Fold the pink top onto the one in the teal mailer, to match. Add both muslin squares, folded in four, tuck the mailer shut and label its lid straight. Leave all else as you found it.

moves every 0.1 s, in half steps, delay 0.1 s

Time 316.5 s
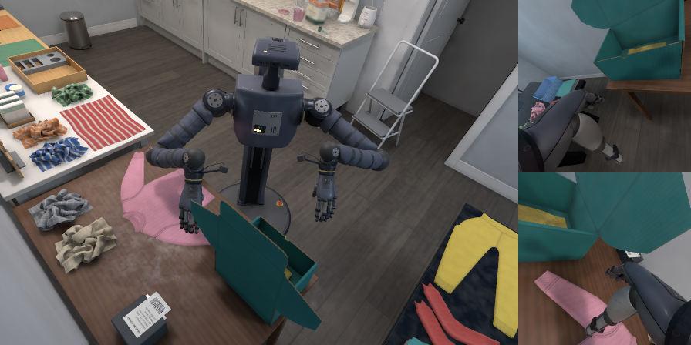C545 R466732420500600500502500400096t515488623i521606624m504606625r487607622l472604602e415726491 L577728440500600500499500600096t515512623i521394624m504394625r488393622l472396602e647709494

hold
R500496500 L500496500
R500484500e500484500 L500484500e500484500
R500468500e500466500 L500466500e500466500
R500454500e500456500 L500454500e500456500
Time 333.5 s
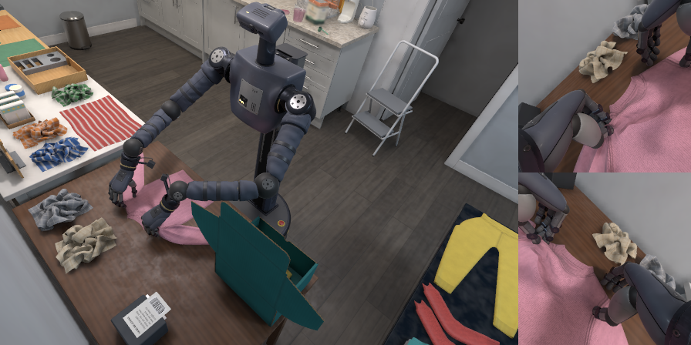C545 R390758455507600497454500411045t515517624i521577626m504577625r487577622l473580609e415716556 L423760425496600506584500554000t516468623i521454624m504456623r488453622l473451609e526707442

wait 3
R499502498
R499506498
R499512498
R499516498
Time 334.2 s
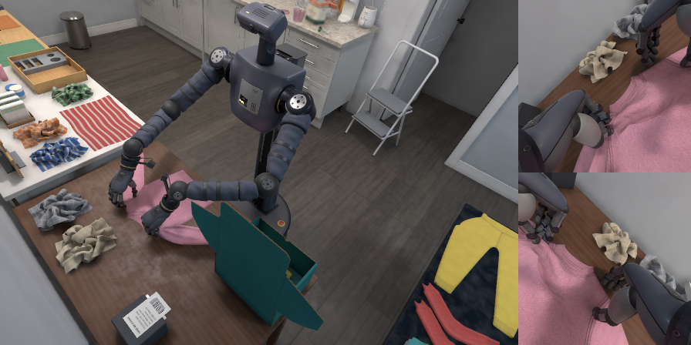C545 R390759455507600497454500411047t515516625i521577626m504578625r487578622l472580609e416716556 L423760425496600506584501554000t516468623i521454624m504456623r488453622l473451609e526707442

R499514498
R499508498
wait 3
Rm501500501
R500508500
hold
hold
Rm500501500
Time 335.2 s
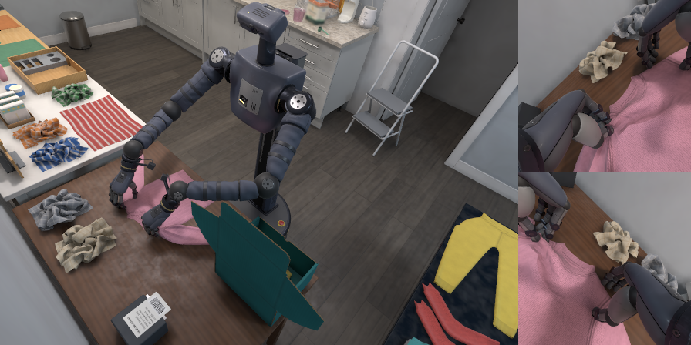C545 R390760454507600497454500411047t515516624i521577626m504578625r487578622l472580609e416716555 L423760425496600506584501554000t516468623i521454624m504456623r488453622l473451609e525707442

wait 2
Rt500506500i500493500m500495500r500495500l500496500
Rt500505500
Rt500505500i500493500r500495500l500496500
Rt500505500i500493500m500495500r500495500l500496500
R497506499i500493500m500495500r500495500l500496500
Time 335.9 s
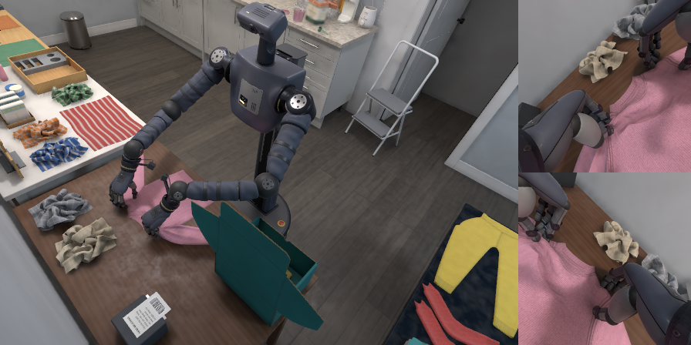C545 R390760455507600497454500411038t515518625i521570626m504573625r487573622l472576609e416716555 L423760425496600506584501554000t516468623i521454624m504456623r488453622l473451609e525707442

R497508499t500505500i500493499m500495500r500495500l500496500
Rt500506499i500492499m500495500r500495500l500495500
Rt500506500m500495500r500495500l500495500
Rt500506500i500495500m500495500r500495500l500495500
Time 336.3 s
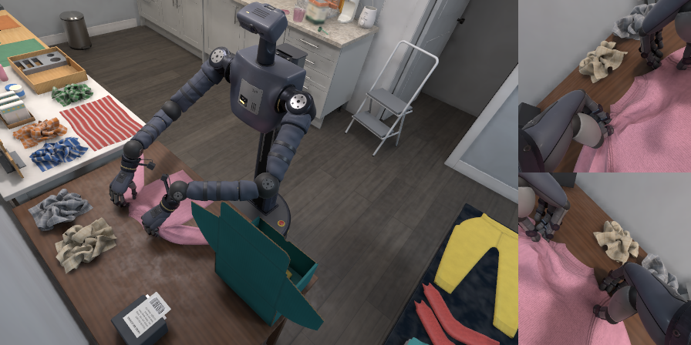C545 R390760455507600497454500411029t515521625i521562625m504567625r487567622l472571609e416716555 L423760425496600506584501554000t516468623i521454624m504456623r488453622l473451609e526707442

Rt500505500i500496500m500495500r500495500l500495500
Rt500507500i500495500m500495500r500495500l500494500
Rt500507499i500495500m500495500r500494500l500494500
Rt500508499i500495500m500495500r500494500l500494500
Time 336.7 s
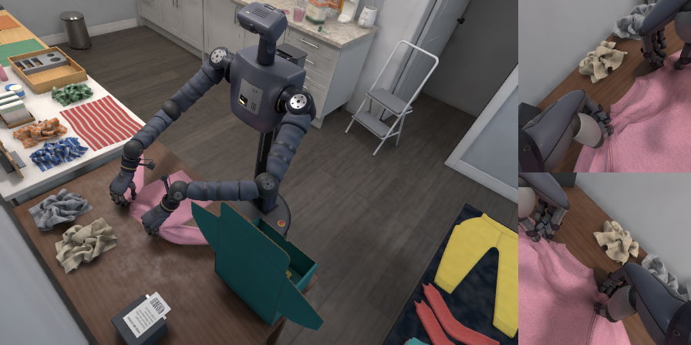C545 R390760454507600497454500411017t515526625i521556626m504560625r487560622l472563609e416716555 L423760425496600506584501554000t516468623i521454624m504456623r488453622l473451609e526707442

Rt500507500i500494500m500495500r500494500l500494500
Rt500506500i500494499m500495500r500494500l500494500
Rt500506500i500494499m500495500r500494500l500494500
Rt500504500m500495500r500494500l501494500 L501514497
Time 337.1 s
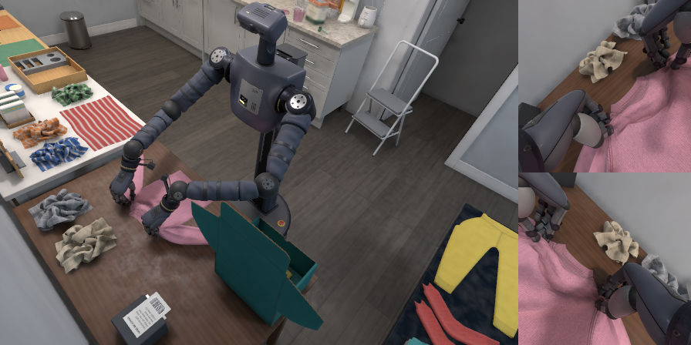C545 R390760454507600497454500411007t515531625i522551626m504554626r487553622l472556610e416716555 L423760425496600506584501554000t516468623i521454624m504456623r488453622l473451609e525707442

Rt500503499m500495500r500495500l501494500
R497508499m500495500
Rt501521493i498491496m500496497
Rt503536485i497484492m500493495
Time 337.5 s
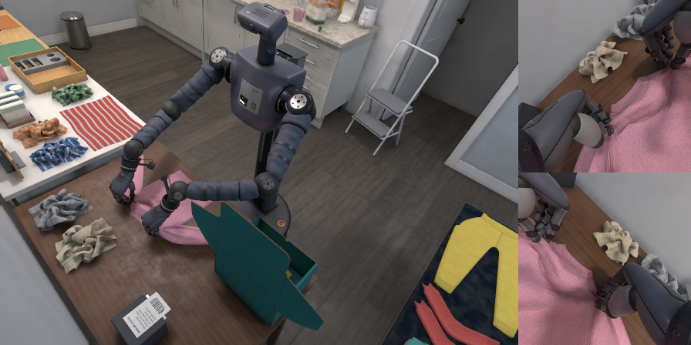C545 R390760454507600497454500411003t515531625i522547625m504549626r487547622l473550610e416716555 L423760425496600506584501554000t516468623i521454624m504456623r488453622l473451609e525707442

R498508501t506547475i497478487m501490493
Rm501490494
Ri496476487
R497508499
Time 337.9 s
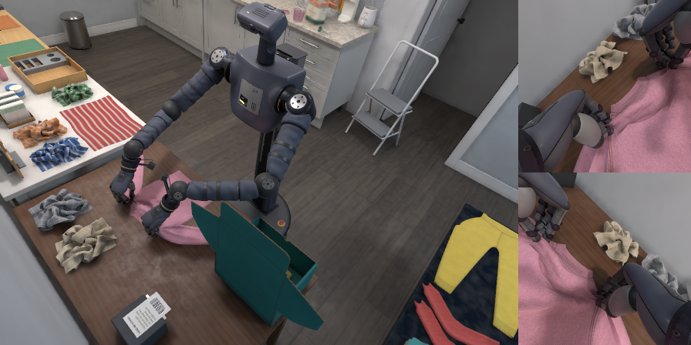C545 R390760454507600497454500411000t515534625i521549625m502549625r487547622l473549610e416716555 L423760425496600506584501554000t516468623i521454624m504456623r488453622l473451609e525707442

hold
Rt506545475m503489494
hold
hold
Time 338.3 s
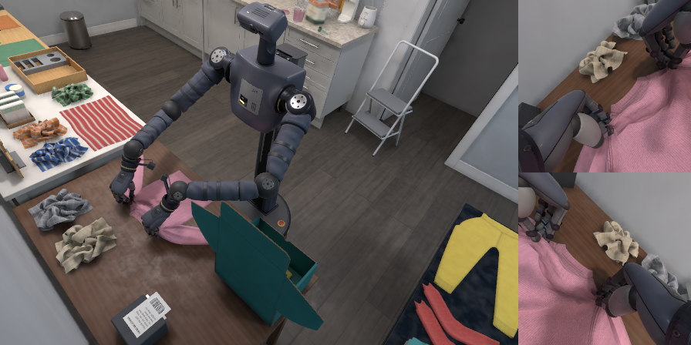C545 R390760454507600497454500411000t516534625i522549625m505550625r487547622l473549610e416716555 L423760425496600506584501554000t516468623i521454624m504456623r488453622l473451609e525707442

R496496497501500502500 L502500495
R495482494 L501486493
R494472492 L497474490499498498500
R495466494 L496464493
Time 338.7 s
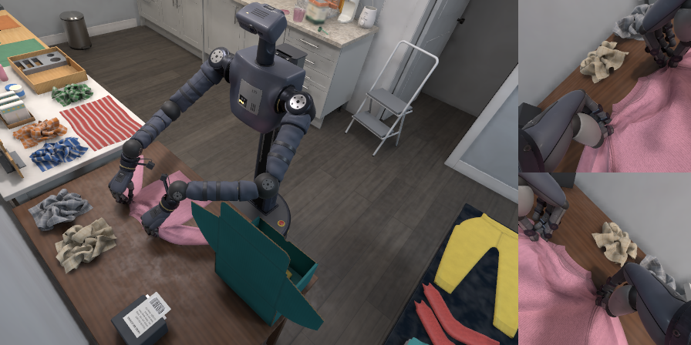C545 R389757453506600497454500411000t516535625i522549625m506550625r487547622l473549610e415715555 L423758423497600506584500555000t516467623i521453624m504456624r488453622l473451609e525706442

R496458496498500501500 L495456494
R493450495496500502500 L496450493499500503500
R492446493497500504500 L494446492497502504500
R494446492496500502500 L494448492497502504500
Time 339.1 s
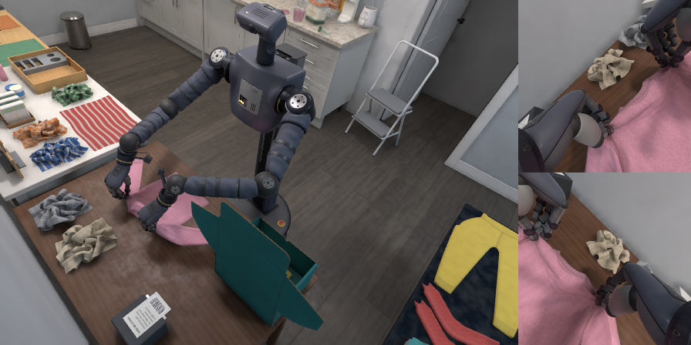C545 R388747452505600495454498411000t516535625i522549625m506550625r487547622l473549610e413712553 L421747422495600505584502554000t516467623i521453624m504456624r488453622l473451609e525702439

R492446493496500502500 L494448492499500503500
R492446493496500502500 L494446492499500503500
R492448493 L494446492497500504500
R492448493496500502500 L495446491e496474488
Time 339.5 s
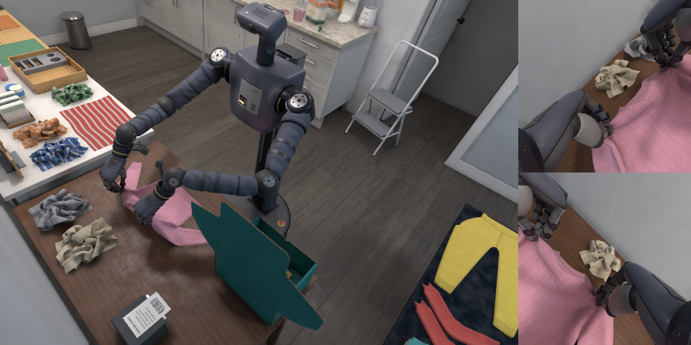C545 R386735450504600493454495411000t516535625i522549625m506550625r487547622l473549610e411708551 L420736420493600503584504554000t516467623i521453624m504456624r488453622l473451609e524698438

R494448492496500502500 L495446491499500503500e496472488
R494446492496500502500 L494446492497500504500
R492446493496500502500 L494446492497500504500
R493450495496500502500 L494450492
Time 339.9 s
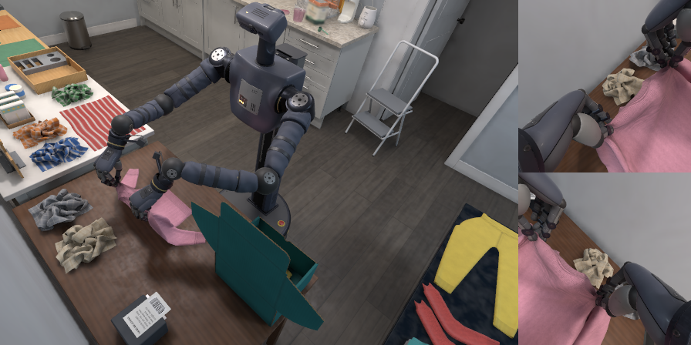C545 R384723448502599490454492411000t516535625i522549625m506550625r487547622l473549610e409703549 L418724418490600502584507554000t516467623i521453624m504456624r488453622l473451609e523693436

R496468497 L496470496498500501500
hold
hold
hold
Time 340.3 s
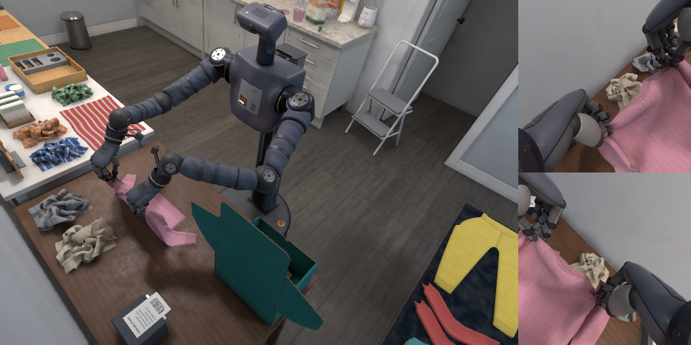C545 R384719448502599489454491411000t516535625i522549625m506550625r487547622l473549610e409701548 L418720417490599501584508554000t516467623i521453624m504456624r488453622l473451609e522691435

hold
R500500500
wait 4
R499474498498500501500 L499474498499500503500
R496450497 L498448496
R496438497496500502500 L498436496499500503500
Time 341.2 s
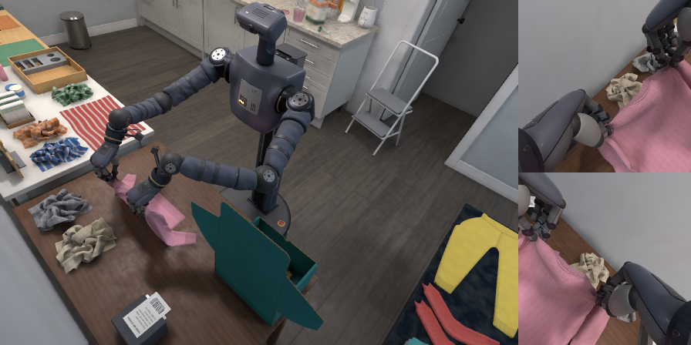C545 R383716447501599489454490412000t516535625i522549625m506550625r487547622l473549610e408699547 L417717417489599501584509554000t516467623i521453624m504456624r488453622l473451609e522689435

R497440499496500502500 L498440496499500503500
R496440497496500502500 L498440496497500504500
R496442497 L496440497
R496442497498500501500 L496440497499500503500e493466495
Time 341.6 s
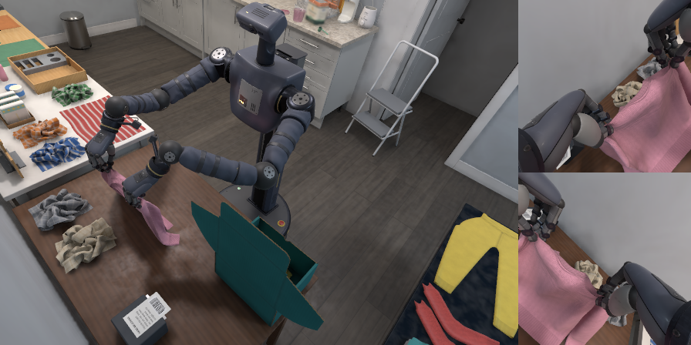C545 R383703447500599486454488412000t516535625i522549625m506550625r487547622l473549610e406693545 L417703416486599499583512554000t516467623i521453624m504456624r488453622l473451609e520683434

R496440497496500502500 L498442496499500503500
R496440497496500502500 L498440496497500504500
R496442497496500502500 L498440496
R496442497 L498440496497500504500
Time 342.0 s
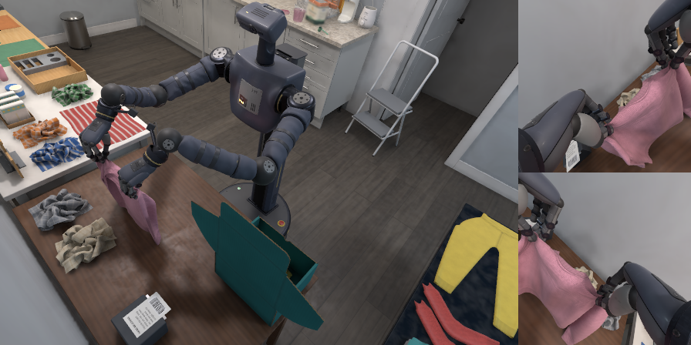C545 R382692446499599484454486412000t516535625i522549625m506550625r487547622l473549610e406688543 L416692415484599498583514554000t516467623i521453624m504456624r488453622l473451609e519678433

R496442497498500501500e495462489 L496440496
R496440497496500502500e492458493 L496440496499500503500
R496444497496500502500e495462491 L498444496497500504500
R497466499e500478491 L499466498
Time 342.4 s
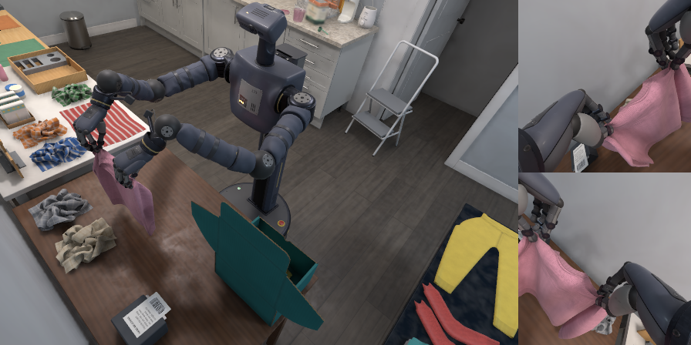C545 R381678445498598482454483413000t516535625i522549625m506550625r487547622l473549610e404678540 L415678414482598497583517554000t516467623i522453624m504456624r488453622l473451609e516670433

R500488500 L500488500
hold
hold
hold
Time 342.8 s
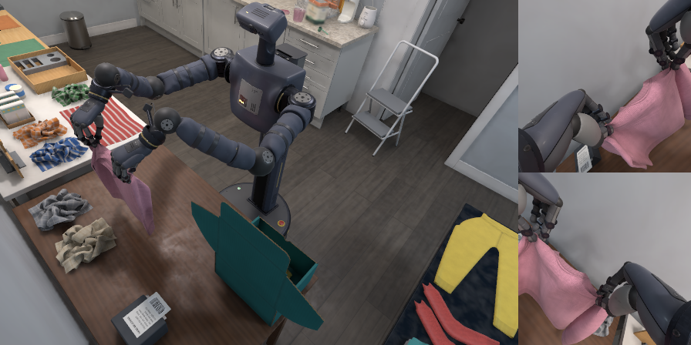C545 R381675445498598482455483413000t516535625i522549625m506550625r487547622l473549610e404677540 L415675414481598496582518554000t516467623i522453624m504456624r488453622l473451609e516669433

hold
hold
hold
hold
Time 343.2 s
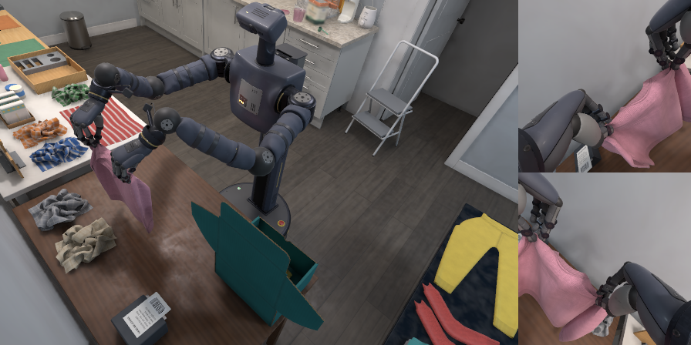C545 R381675445498598482455483413000t516535625i522549625m506550625r487547622l473549610e404678540 L415675414481598496582518554000t516467623i522453624m504456624r488453622l473451609e516669433

hold
hold
hold
hold
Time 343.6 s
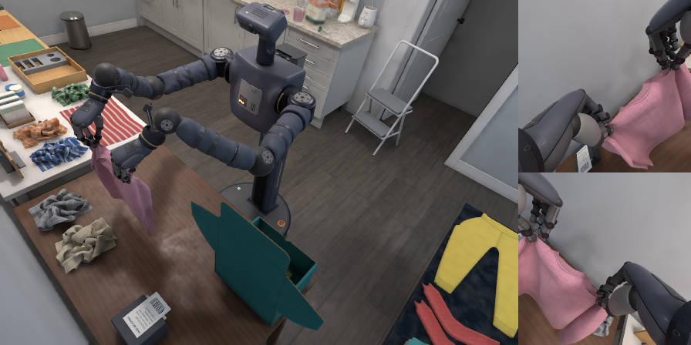C545 R381675445498598482455483413000t516535625i522549625m506550625r487547622l473549610e404678540 L415675414481598496582518554000t516467623i522453624m504456624r488453622l473451609e516669433

hold
hold
hold
hold
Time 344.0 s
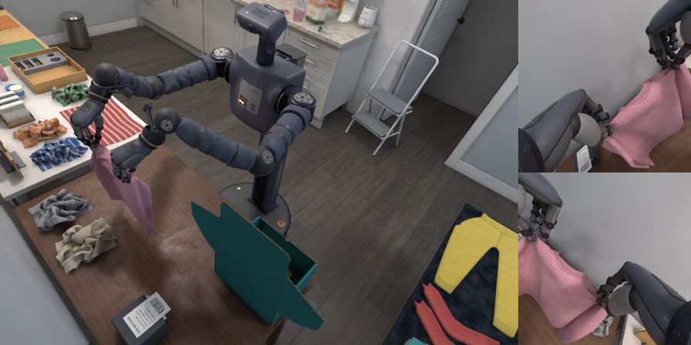C545 R381675445498598482455483413000t516535625i522549625m506550625r487547622l473549610e404678540 L415675414481598496582518554000t516467623i522453624m504456624r488453622l473451609e516669433

hold
hold
hold
hold
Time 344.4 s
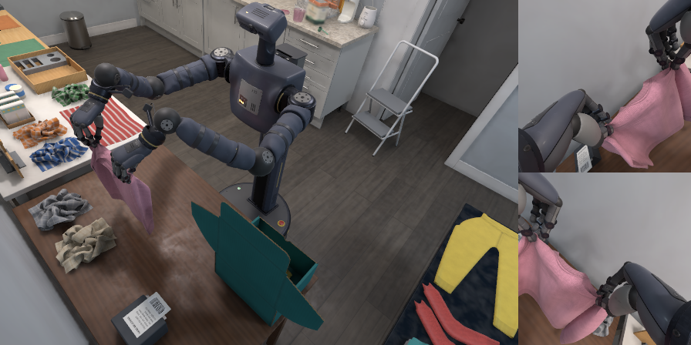C545 R381675445498598482455483413000t516535625i522549625m506550625r487547622l473549610e404678540 L415675414481598496582518554000t516467623i522453624m504456624r488453622l473451609e516669433

hold
hold
hold
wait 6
R500518500499484503500 L500518500497516499500
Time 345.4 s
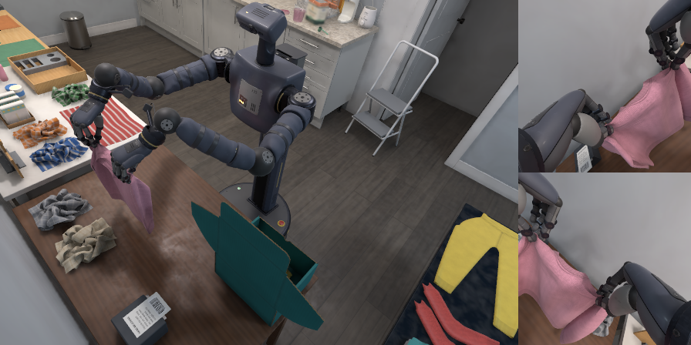C545 R381675445498598482455483413000t516535625i522549625m506550625r487547622l473549610e404678540 L415675414481598496582518554000t516467623i522453624m504456624r488453622l473451609e516669433

R499538498500470504500 L499538498496530497500
R494548496503466505500 L497548495495534498500
R496546496501466506500 L496544493495534498500
R496544497500466504500 L497546495494534496500
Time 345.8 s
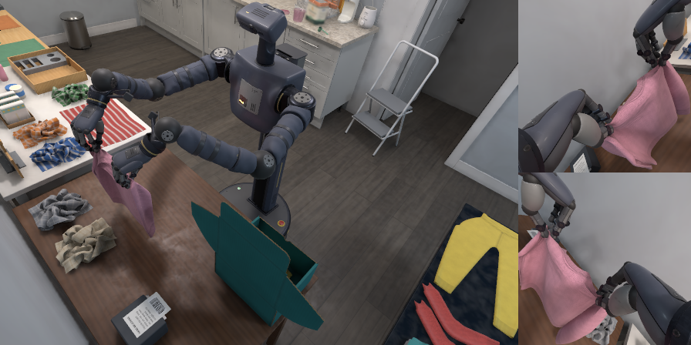C545 R380683444498598482474482405000t516535625i522549625m506550625r487547622l473549610e404682541 L415683414482598497592518535000t516467623i522453625m504456624r488453622l473451609e518674433

R498544501500468504500 L500544500495532498500
R507538510500478504500 L507538510497522499500
R516534519498492501500 L517532516498508501500
R519528524 L522528520499500503500
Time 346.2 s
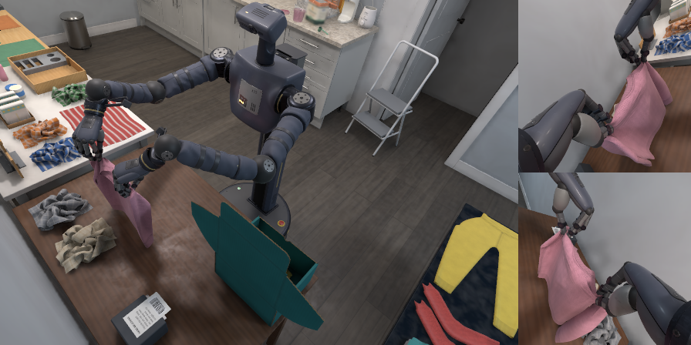C545 R381691445499598482493482402000t516535625i522549625m506550625r487547622l473549610e404685543 L415691414483598497597517517000t516466623i522453625m504456624r488453622l473451609e519678433

R520528526498500501500 L522528522499500503500e536524491
R519530524496500502500 L521530523499500503500
R519532524496500500500 L522532522499500503500
R522532525497502499500 L523532524500498504500
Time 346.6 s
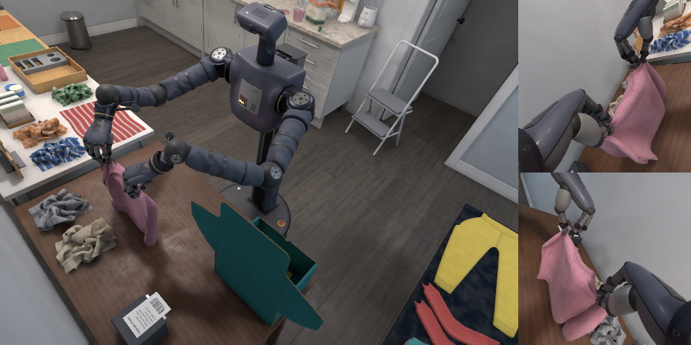C545 R385698450498598479493479402000t516535625i522549625m506550625r487547622l473549610e404696551 L420698419480598496597520516000t516466623i522453625m504456624r488453622l473451609e527685431

R525532528497502499500 L524532526500498504500
R526534529496502500500 L527534527500498504500
R524534530496502500500 L528534529500498504500
R523534529496502500500 L526534529499498503500
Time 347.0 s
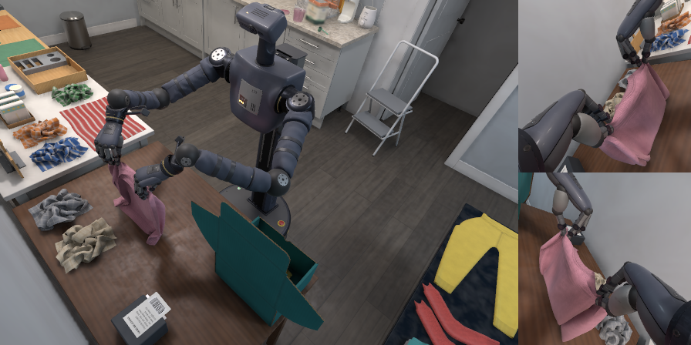C545 R391706456498597476492476403000t516535625i522549625m506550625r487547622l473549610e405704560 L425706425477597496596523518000t516466623i522453625m504456624r488453622l473451609e535692431

R525534528496502500500 L525534528499498503500
R526534529496502500500 L525534528500498504500
R526534529496502500500 L527534527498496505500
R525534528496504500500 L528534529
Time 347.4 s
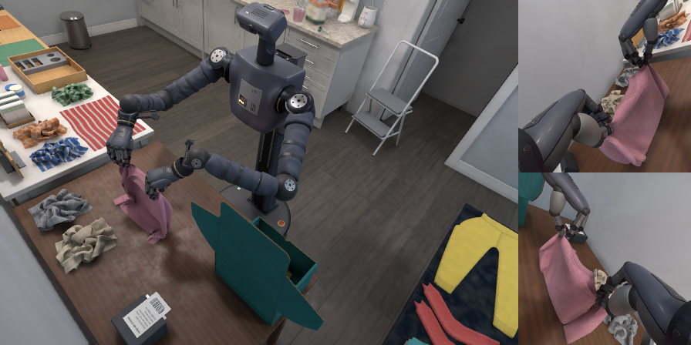C545 R395712461497596473490473404000t516535625i522549625m506550625r487547622l473549610e407710567 L429712430474597495595526519000t516466623i522453625m504456624r488453622l473451609e541697432

R523534529496504500500 L526534529500498504500
R524534530496502500500 L525534528500498504500
R524534530496502502500 L527534527500498504500
R525534528496502502500 L525534528498498505500
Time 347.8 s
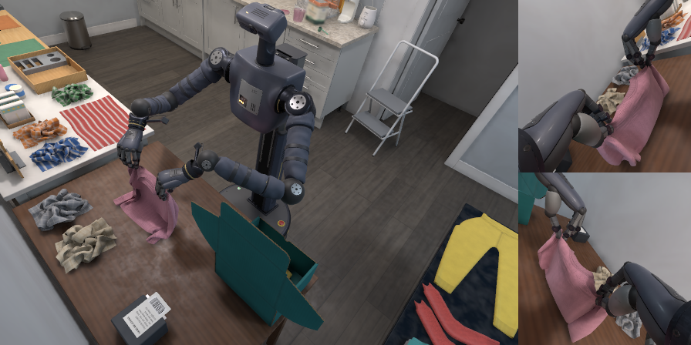C545 R401720468496595469487469406000t516535625i522549625m506550625r487547622l473549610e411718578 L436720437471595493593530522000t516466623i522452625m504456624r488453622l473451609e550704435

R525534528496502500500 L525534528497496504500
R526534529496502500500 L527534527499496503500
R523532529496502500500 L524532526499498503500
R513520518 L515520517499500503500
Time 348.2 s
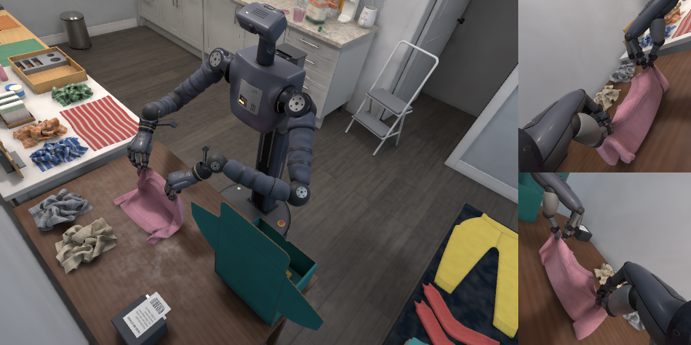C545 R406727473495594467486466407000t516535625i522549625m506550625r487547622l473549610e415722585 L441727442468594492592533523000t516466623i522452625m504456624r488453622l473451609e555709437

hold
hold
hold
hold
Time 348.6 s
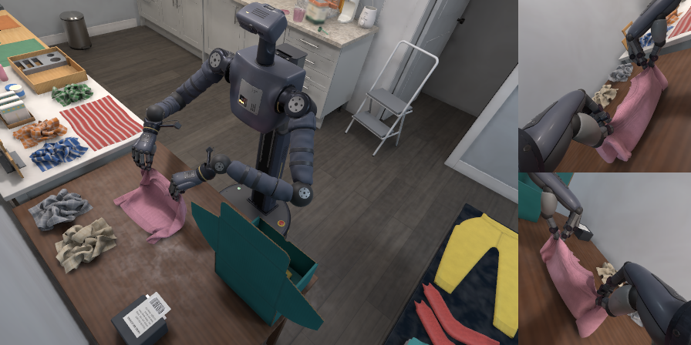C545 R408730475495594466485465407000t516535625i522549625m506550625r487547622l473549610e416723588 L442730444467594491591534523000t516466623i522452625m504456624r488453622l473451609e558711438

hold
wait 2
R500500500
hold
hold
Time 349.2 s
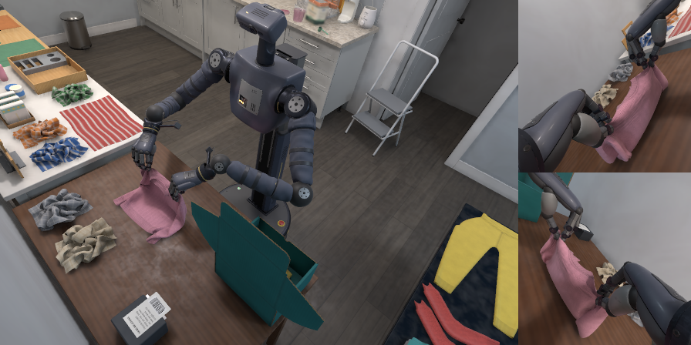C545 R408730475495594466486465407000t516535625i522549625m506550625r487547622l473549610e416723588 L442730444467594491591534523000t516466623i522452625m504456624r488453622l473451609e558711438

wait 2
R511514512498502501500 L511512512499498503500
R522526525496504502500 L523526524498496505500
R526530529494506501500 L529532530498494505500e535522520
R526528529492506502500 L528530529498494505500
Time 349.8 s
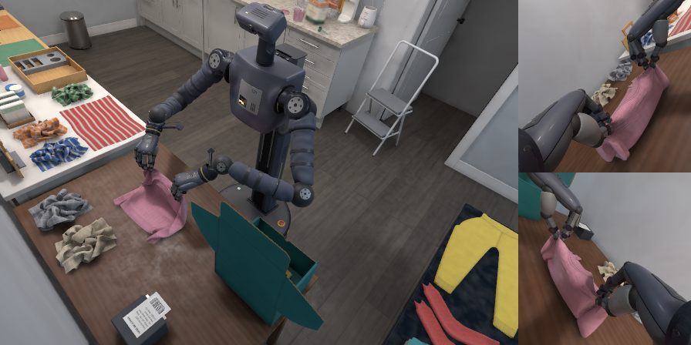C545 R411733479494593464484464408000t516535625i522549625m506550625r487547622l473549610e421726594 L445733447465593490590536525000t516466623i522452625m504456624r488453622l473451609e562714442

R524532530495504503500 L525530528499496507500
R523532529495504503500 L525532528499496507500
R525530528494506501500 L527532527496494506500
R526530529494506501500 L527530527496494506500
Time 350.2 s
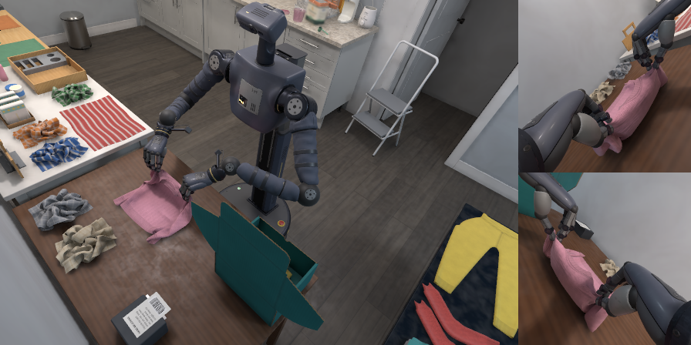C545 R416740485491591460481459411000t516535625i522549625m506550625r487547622l473549610e429730603 L451740453461591488587541528000t516466623i522452625m504456624r488453622l473451609e569720448

R526532529495504503500 L526530529498496505500
R525532528494504501500 L525532528498496505500i496523487
R523532529496504500500 L525532528498496505500
R523532529496504502500 L525532528498496505500
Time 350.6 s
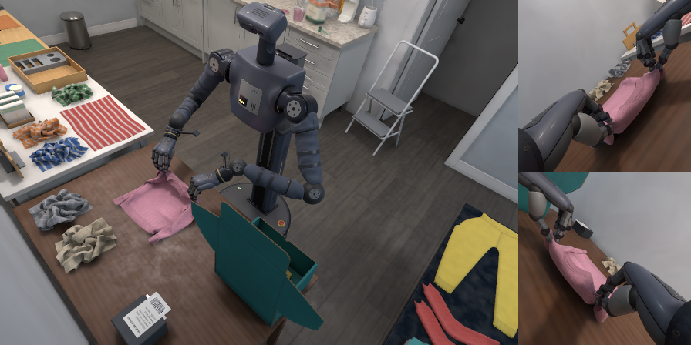C545 R422747491489589456478455414000t516535625i522549625m506550626r487547622l473549610e438733612 L456747459457589485584545531000t516466623i522452625m504456624r488453622l473451609e576725456

R525532528496506502500 L527532527497494504500
R526532529496506500500 L527532527497494504500
R524532530495504503500 L525532528498496505500e531514538
R522530527496504502500 L524530526499496503500
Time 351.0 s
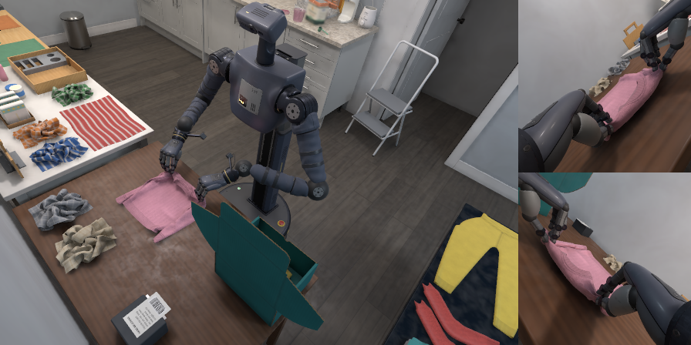C545 R427754497486588454475452416000t516535625i522550625m506550626r487547622l473549610e450734619 L462753465455587482581549533000t516466623i522452625m504456624r488453622l473451609e583729465

R514520515498502501500 L515520517
R504506504
L500502500500500500500
hold
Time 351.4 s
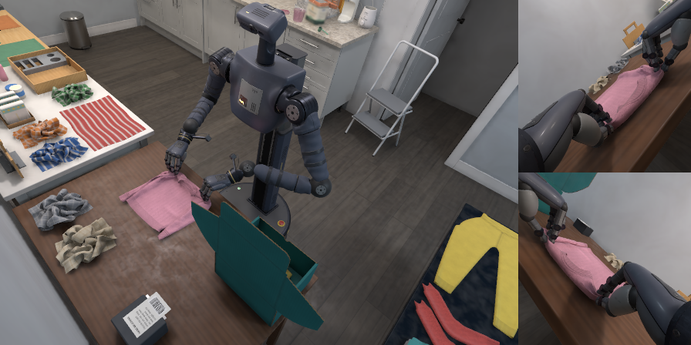C545 R430757500485587453475450417000t516535625i522550625m506550626r487547622l473549610e454734622 L465757468455587481580549534000t516466623i522452625m504456624r488453622l473451609e585730468

hold
hold
R501498502t504540480i496478489m498490494r500502500l499502500 L502498499t504465483i497520490m501506496r500498500l499498501
R501498502t501520492i499495497m498503498r500508500l497511501 L502498499t501482493i499502498m500492500r499492500l496489502
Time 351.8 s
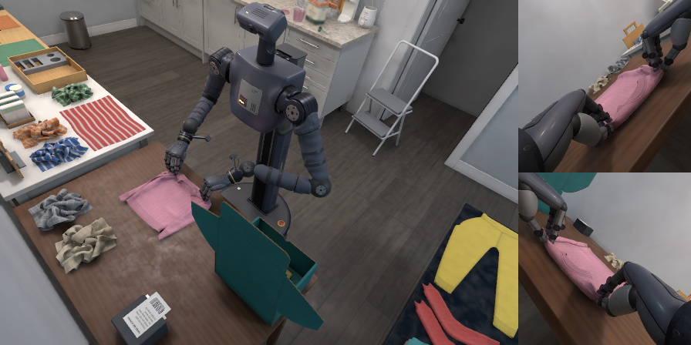C545 R430757500485587453475450417000t516535625i522550625m506550626r487547622l473549610e454734622 L465757468455587481580549534000t516466623i522452625m504456624r488453622l473451609e585730468

R502498504t499492500i500518501m499516500r498525501l498524501 L503498501t499507501i500481502m500474502r499473502l498475501
R502496504t499478500i500527500m500526500r499525501l500525500 L504496503499500503500t499520502i500472501m500470502r499473500l501474500
R502496504499500498500t499475500i499526499m501523500r501517500 Lt499526502i499473499m501477500r501481499
R504496503t500484500i499515499m500514500r502510499l501509499 L502496504t500515500i499485498m500488499r501491498l502491499
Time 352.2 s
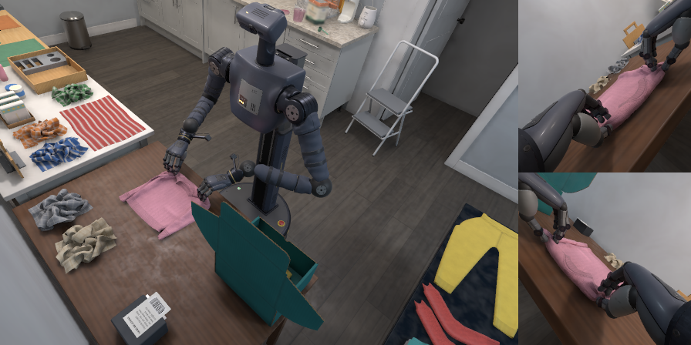C545 R430756500485587453475450417030t515524625i522570626m504570625r486571623l471573610e454734622 L465756468454586480580550534031t515476625i521431627m504429626r486427623l471426610e586730469

Rt500496500i499504499m500504500r501506499l501505499 Lt500504500i500496499l501496499
R504498503 L502496504m500499500
R504498503i500499500 L504496503
R502494504 L504494503
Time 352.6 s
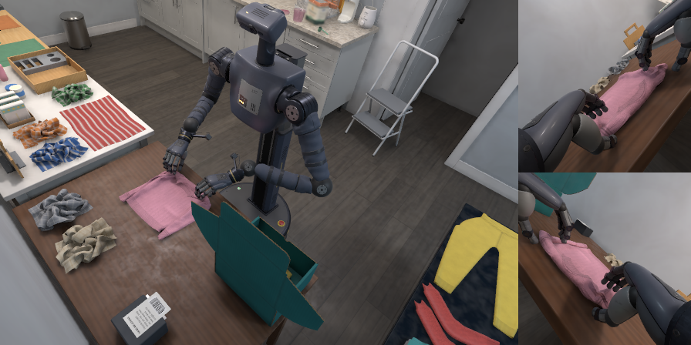C545 R430756501486587452474450417048t515515624i521578625m504578625r488578622l472580609e454733623 L465756469454586480579550534048t515485624i521422625m504422625r487422621l473420609e586730469

R506486508502500499500 L508486507503500496500
R512476514506500499500 L513476512503502492500
R513470518508500498500 L514470515503502492500
R510466515510500497500 L513468512504500491500
